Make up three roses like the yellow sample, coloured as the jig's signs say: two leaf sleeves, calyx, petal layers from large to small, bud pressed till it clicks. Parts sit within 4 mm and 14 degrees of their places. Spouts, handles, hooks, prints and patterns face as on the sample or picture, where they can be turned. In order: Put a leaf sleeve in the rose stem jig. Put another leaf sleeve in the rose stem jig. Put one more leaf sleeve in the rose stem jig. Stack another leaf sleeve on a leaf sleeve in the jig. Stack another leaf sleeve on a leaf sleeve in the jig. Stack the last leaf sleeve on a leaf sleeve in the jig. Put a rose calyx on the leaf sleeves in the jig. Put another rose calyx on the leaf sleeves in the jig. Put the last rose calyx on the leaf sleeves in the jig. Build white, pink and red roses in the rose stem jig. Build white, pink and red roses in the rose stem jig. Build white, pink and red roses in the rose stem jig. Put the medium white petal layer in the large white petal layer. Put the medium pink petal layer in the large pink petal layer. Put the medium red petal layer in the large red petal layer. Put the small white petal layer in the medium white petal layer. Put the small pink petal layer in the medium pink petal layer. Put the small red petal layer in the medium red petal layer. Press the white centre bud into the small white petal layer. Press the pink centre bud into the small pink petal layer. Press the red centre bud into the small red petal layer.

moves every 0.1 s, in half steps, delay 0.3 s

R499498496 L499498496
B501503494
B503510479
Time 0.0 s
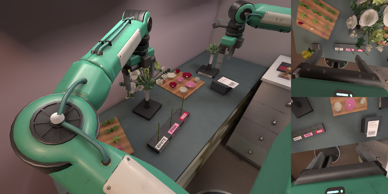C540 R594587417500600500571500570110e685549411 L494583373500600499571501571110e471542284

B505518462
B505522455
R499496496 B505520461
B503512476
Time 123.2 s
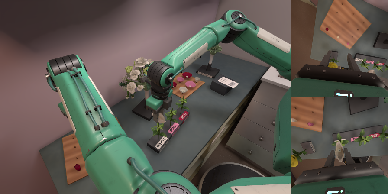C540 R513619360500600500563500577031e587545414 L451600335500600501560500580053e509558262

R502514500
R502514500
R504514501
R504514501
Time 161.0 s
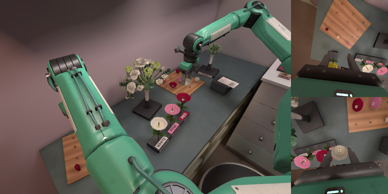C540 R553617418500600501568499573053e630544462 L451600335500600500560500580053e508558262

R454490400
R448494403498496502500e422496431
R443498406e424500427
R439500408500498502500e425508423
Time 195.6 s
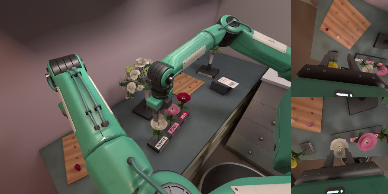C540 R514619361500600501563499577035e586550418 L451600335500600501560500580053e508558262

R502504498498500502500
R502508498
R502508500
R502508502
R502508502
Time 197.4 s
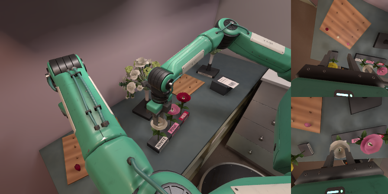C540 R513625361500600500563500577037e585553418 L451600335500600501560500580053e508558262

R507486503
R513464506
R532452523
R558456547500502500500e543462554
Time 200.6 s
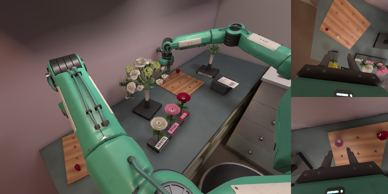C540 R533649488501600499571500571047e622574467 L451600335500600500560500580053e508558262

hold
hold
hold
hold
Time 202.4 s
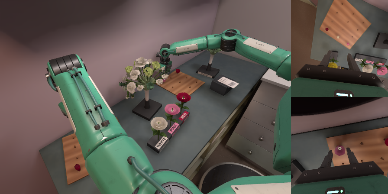C540 R531658489500600500571500570047e619579466 L451600335500600500560500580053e508558262

R502498500500500500485
hold
hold
hold
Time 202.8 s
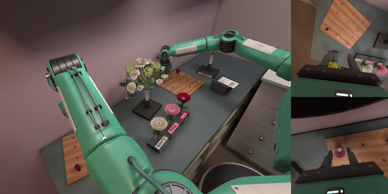C540 R531659489500600500571500570043e619580466 L451600335500600500560500580053e508558262

R504496497500500500496
R504480497
R504460497
R512440486
R524430470
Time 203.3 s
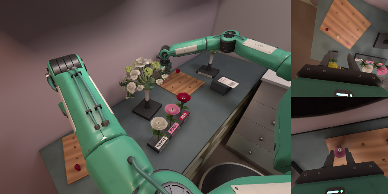C540 R531658489500600500571500570035e619579466 L451600335500600500560500580053e508558262

R535428450
R542432435500498500500e543448513
R545438424e540450510
R544442418498496498500e535458507
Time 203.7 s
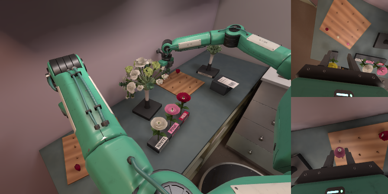C540 R535644483500600500571500570035e626570469 L451600335500600500560500580053e509558262

R541448416e531464503
R539450413
R536454409500498498500
R532454408500496498500
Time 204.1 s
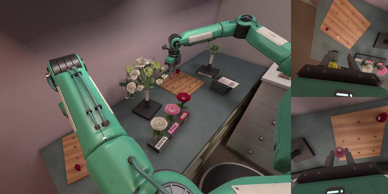C540 R544632466500600500570500572035e636560471 L451600335500600500560500580053e508558262

R525456405
R521458402498498500500e492468485
R515462400498496500500e483468480
R508464399e472470476
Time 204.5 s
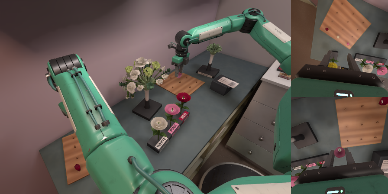C540 R551622447500600501568499573035e640553470 L451600335500600500560500580053e508558262

R500468397500498500500
R494470398500496500500
R486474399
R476478401e436480455
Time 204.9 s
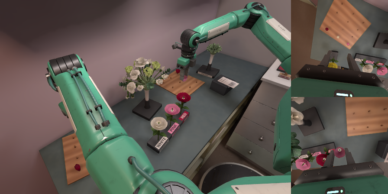C540 R552615425500600500567500574035e635546465 L451600335500600500560500580053e508558262

R466486402498498500500e429482447
R457492406498496500500e424488441
R449502411500496500500
R444512418
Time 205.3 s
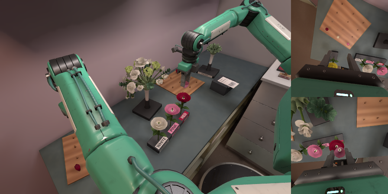C540 R547610404500600500565500576035e622541456 L451600335500600500560500580053e508558262

R445526434498498502500
R454536451498498502500
R471538472
R488530490e479514485
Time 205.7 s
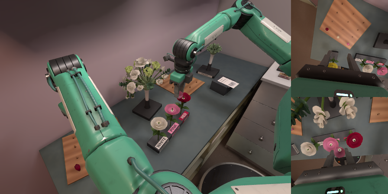C540 R535613386501600500564499577035e606542443 L451600335500600501560500580053e508558262

R500516498
hold
hold
hold
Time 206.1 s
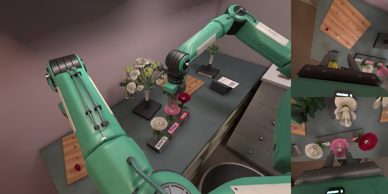C540 R531620382500600500563500577035e601545439 L451600335500600500560500580053e509558262

hold
hold
R502498502
R503498504
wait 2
R504498499
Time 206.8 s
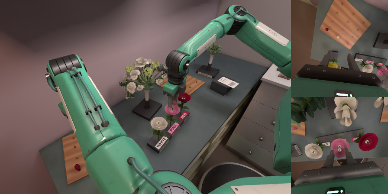C540 R531620382500600500563500577035e601545440 L451600335500600501560500580053e508558262

hold
R504500499
R502504500
R502508500500498500500
R502508500
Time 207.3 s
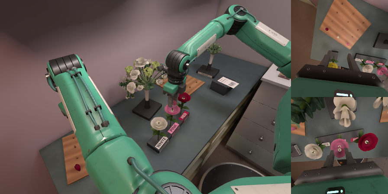C540 R531620382500600500563500577035e602545440 L451600335500600501560500580053e509558262

R504508499
R504508501
R502510502
R502510500
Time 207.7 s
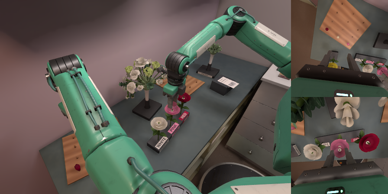C540 R531622382500600500563500578035e601546440 L451600335500600501560500580053e508558262

R502508500
R504508499
R504506499
hold
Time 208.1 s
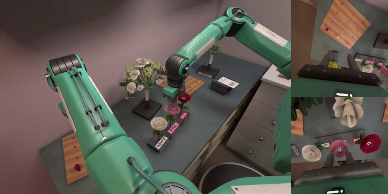C540 R531624382500600500563500578035e600547440 L451600335500600500560500580053e508558262

hold
hold
R502498500500500500512
hold
hold
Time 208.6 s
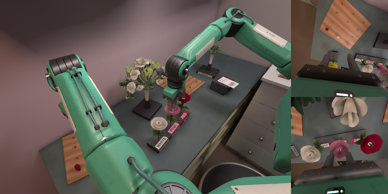C540 R531625382500600500563500578035e600548440 L451600335500600500560500580053e508558262

hold
R507486503
R509464507
R524454525
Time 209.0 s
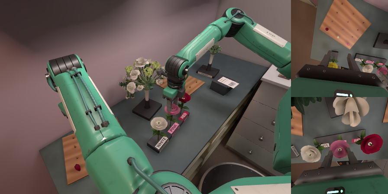C540 R531625382500600500563500578047e600548440 L451600335500600501560500580053e509558262

R548460549
R564472573500502500500e570484560
R564486587500504500500e574492561
R557498592e572504559
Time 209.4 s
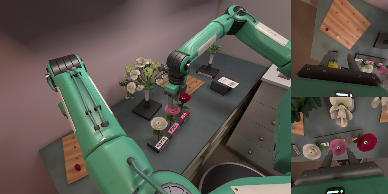C540 R534619385500600500563500578047e607544445 L451600335500600501560500580053e508558262

R550508595500502500500e570514558
R544512596500502500500e567518552
R540514599500502500500e564522547
R534516602500504500500e561526541
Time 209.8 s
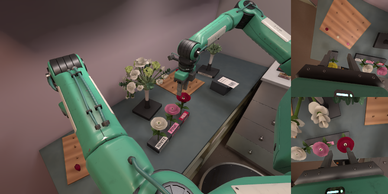C540 R547617404500600500564500577047e623544458 L451600335500600501560500580053e508558262

R528516603e556526536
R524520601502502500500
R522522602502502500500
R520524602
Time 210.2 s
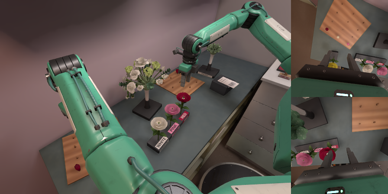C540 R554620426500600499566501575047e638548468 L451600335500600500560500580053e508558262

R516522603500504500500e533526519
R512524601e525524514
R510526602e520526513
R510528602502502500500e516528512
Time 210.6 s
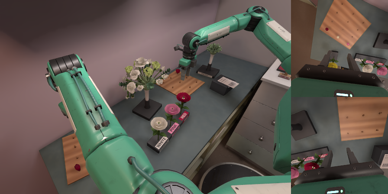C540 R558625448500600500567500574047e648554474 L451600335500600500560500580053e508558262

R508526602502504500500e509526509
R508528602e501528508
R506530600500502502500e497526507
R506532600500504502500
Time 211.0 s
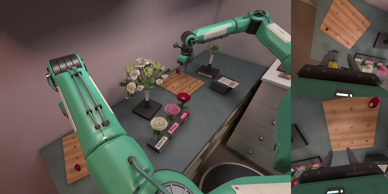C540 R560631470500600500568500573047e652560476 L451600335500600500560500580053e508558262

R506534600
R505534598502502500500
R505536598502502500500
R507538592502502502500
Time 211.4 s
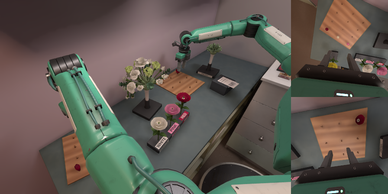C540 R561638492500600499570501571047e651566478 L451600335500600500560500580053e508558262

R507540580502502502500
R505536560
R504528536
R503518516
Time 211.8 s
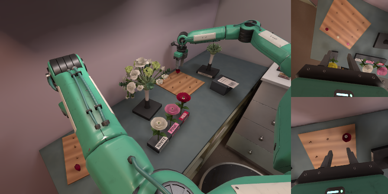C540 R563647513500600500571500570047e646573477 L451600335500600500560500580053e508558262

hold
hold
hold
hold
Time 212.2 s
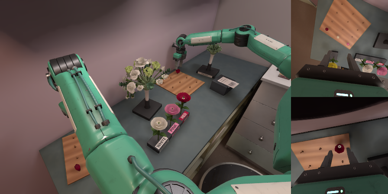C540 R563653520500600500571500570047e644577477 L451600335500600500560500580053e508558262

hold
hold
R499498496
hold
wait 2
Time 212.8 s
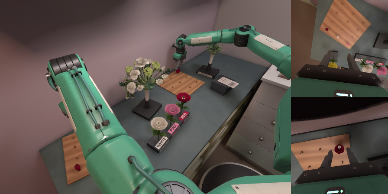C540 R563653520500600500571500570047e644577477 L451600335500600500560500580053e508558262

R504512497
R504524497498500500500
R504528499e485514496
R502524500
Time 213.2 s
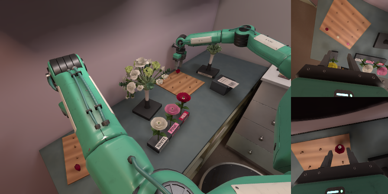C540 R563654520500600500571500570047e644577477 L451600335500600500560500580053e508558262

R502512498
R502504498
hold
R502498498500500500485
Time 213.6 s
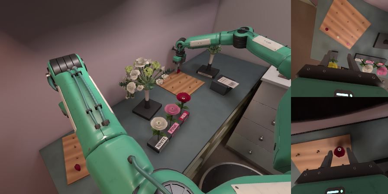C540 R563659520500600499571501570047e643579477 L451600335500600500560500580053e508558262

R502498498
hold
hold
R502494498
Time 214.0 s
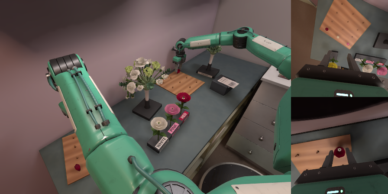C540 R563659520500600499571501570035e643579477 L451600335500600500560500580053e508558262

R502478498500500500496
R501458496
R501440478
R499430456
R495430432500498500500
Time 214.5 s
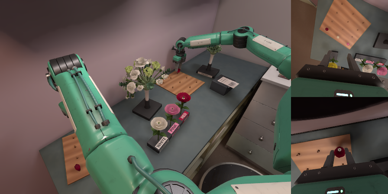C540 R563655520500600499571501570035e644577477 L451600335500600500560500580053e508558262

R492438414
R491444404500498500500e512460496
R490450400500496500500e503460493
R492454398
